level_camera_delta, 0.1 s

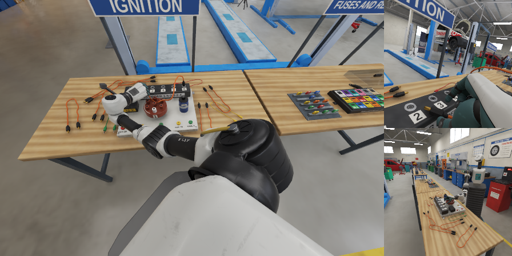R -270 517 597, 6 75 66, 70 -50 50, 18, tips 15 24 125, 15 70 126, 6 44 75, -10 40 66, -21 39 60. Base. Head -52 55. Camera 640, 2 83 55, 100 -3 0

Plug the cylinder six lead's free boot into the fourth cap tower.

R501515511500500500501t500500500i500500500m500500500r500500500l500500500 B500500500
